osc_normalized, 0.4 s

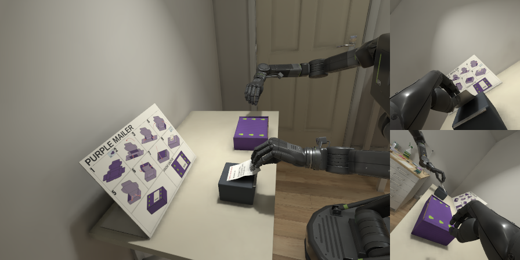R 545 -157 946, 11 52 -85, 11 84 53, 3, tips 15 38 124, 21 56 125, 4 55 126, -12 56 122, -28 58 110. L 482 354 955, 80 1 -59, -59 0 -80, 0, tips 15 -41 123, 21 -52 125, 4 -51 125, -12 -46 120, -28 -49 109. Base. Camera 409 942 1382, 37 -81 -45, -93 -34 -14

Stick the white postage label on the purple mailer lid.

[0.000, 0.000, 0.000, 0.000, 0.000, 0.000, 0.95, 0.000, 0.000, 0.000, 0.000, 0.000, 0.000, 0.000, 0.000, 0.000, 0.000, 0.000, 0.000, 0.000, 0.000, 0.000, 0.077, 0.000, 0.238, -0.004, 0.359, 0.007, 1.00, 0.001, 0.006, 0.002, 0.000, 0.000, 0.000, 0.000, 0.000, 0.000, 0.000, 0.000, 0.000, 0.000, 0.000, 0.000, 0.000, 0.000, 0.000]
